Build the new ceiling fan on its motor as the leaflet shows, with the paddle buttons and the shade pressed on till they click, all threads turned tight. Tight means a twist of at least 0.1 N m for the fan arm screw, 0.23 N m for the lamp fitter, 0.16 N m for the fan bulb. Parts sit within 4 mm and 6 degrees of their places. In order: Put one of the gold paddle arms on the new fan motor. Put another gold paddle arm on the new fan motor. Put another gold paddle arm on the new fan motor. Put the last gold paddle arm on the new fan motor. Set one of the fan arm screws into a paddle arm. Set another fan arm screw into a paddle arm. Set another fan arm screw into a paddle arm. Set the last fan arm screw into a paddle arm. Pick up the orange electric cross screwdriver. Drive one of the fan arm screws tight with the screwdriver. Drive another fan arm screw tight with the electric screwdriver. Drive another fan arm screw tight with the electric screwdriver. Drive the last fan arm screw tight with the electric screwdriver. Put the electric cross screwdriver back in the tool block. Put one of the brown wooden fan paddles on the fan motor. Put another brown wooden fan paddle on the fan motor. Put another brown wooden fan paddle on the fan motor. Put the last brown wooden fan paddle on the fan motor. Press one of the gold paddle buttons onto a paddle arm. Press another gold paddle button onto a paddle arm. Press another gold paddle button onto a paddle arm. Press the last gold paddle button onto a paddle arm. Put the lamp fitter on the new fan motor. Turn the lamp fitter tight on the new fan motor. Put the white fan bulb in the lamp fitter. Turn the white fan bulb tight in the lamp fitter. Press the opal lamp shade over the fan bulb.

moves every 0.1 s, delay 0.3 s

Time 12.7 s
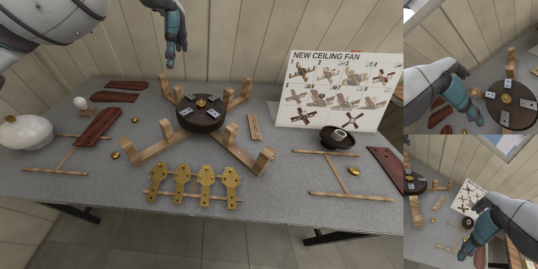C549 R597525294500600499516501599119t521486652i530630654m506630655e664502183 L480544375500600500485500401119t522514652i530370654m506370654e375534316

hold
R500498500 L500497500e502502501
R500492499e498490497 L500492500e506507503
R500485499e497480494 L500485499e509506504
R499479499e496473493 L500479499e511501504
R499475499e495468492 L500474500501500500500e512497504
R500477500501500500500e495471493 L500477500e510494503
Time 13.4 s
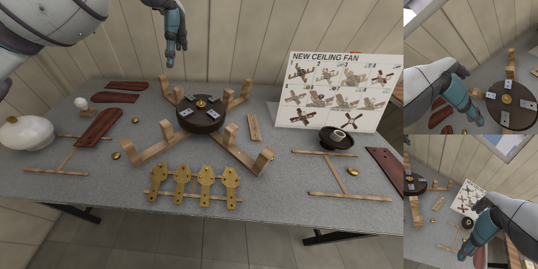C549 R597524294500600499516501599119t521486652i530630654m506630655e664502183 L480543376500600500485500401119t522514652i530370654m506370654e376537317

R500480500e497475495 L500480499e508491501
R500480500e498475496 L501481500e507489500
R500478500e497472496 L501478500e508487501
R500476500e496470495 L500477500e508487501
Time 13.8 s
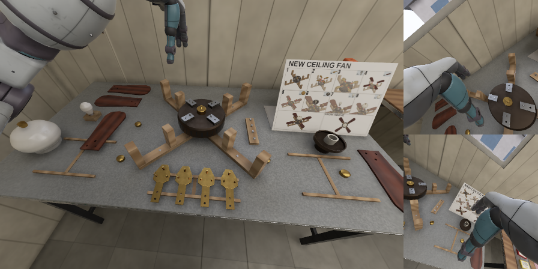C549 R597523296500600500516500599119t521486652i530630654m506630655e662497182 L480541378501600501485501401119t522514652i530370654m506370654e381545320

R500477500e496472496 L499477500e507486500
R500480500e497474496 L500480500e506487500
R500480500e497474496 L500479500e507487500
R500478501e496472496 L501478500e508487500
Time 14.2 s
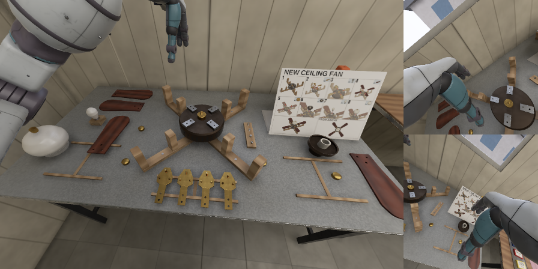C549 R598523299500600500516500599119t521486652i530630654m506630655e661495182 L481541380501600501485501401119t522514652i530370654m506370654e384549323

R500479501e497473497 L500479500e508488500
R500481500e497473497 L500482500e508490500
R500484500500500500500e498474497 L500485501e507491498
R500490501e498480498 L500491501e508497499
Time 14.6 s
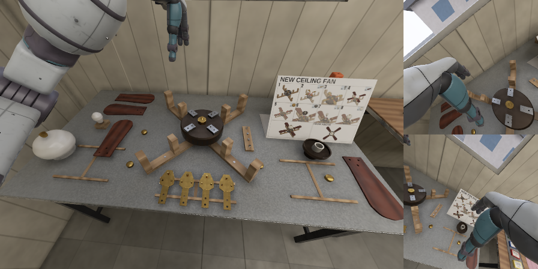C549 R598523301500600500516500599119t521486652i530630654m506630655e659493182 L481541382501600501485501401119t522514652i530370654m506370654e388553325

R500498501499500500500 L501499501499500500500e507506500
Le507506502
L500500501
hold
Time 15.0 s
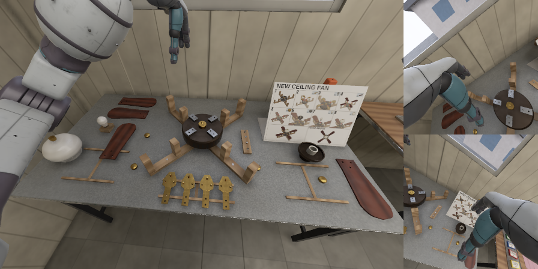C549 R598526304500600500516501599119t521486652i530630654m506630655e659490184 L481544385501600501485501401119t522514652i530370654m506370654e391558327

hold
hold
E499500
hold
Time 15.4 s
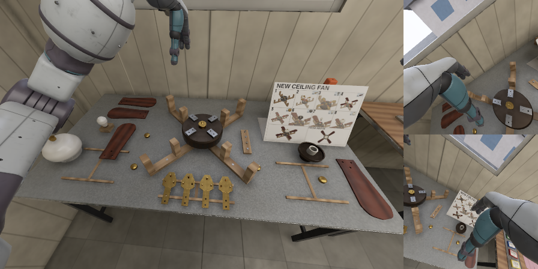C549 R598526303500600499516501599119t521486652i530630654m506630655e658489183 L481545385501600500485500401119t522514652i530370654m506370654e392560327

hold
hold
R500499500
hold
hold
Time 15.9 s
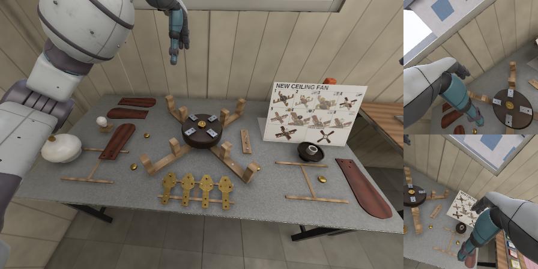C549 R598526304500600499516501599119t521486652i530630654m506630655e659489184 L481545385501600500485500401119t522514652i530370654m506370654e392560326

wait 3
Li499500500m500510500
Li496500500m500537493
Li493500499m501564468
Li493500499m502559450
Lm503533450
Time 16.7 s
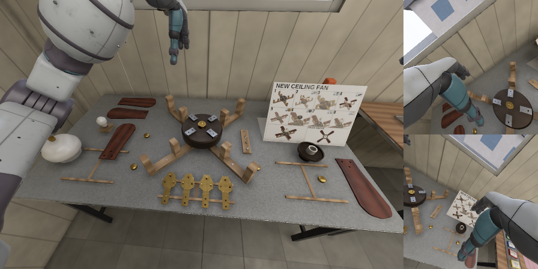C549 R598526304500600499516501599119t521486652i530630654m506630655e659489184 L481545385501600500485500401119t522514652i529370654m506377654e392560326

hold
hold
Lm500500497
hold
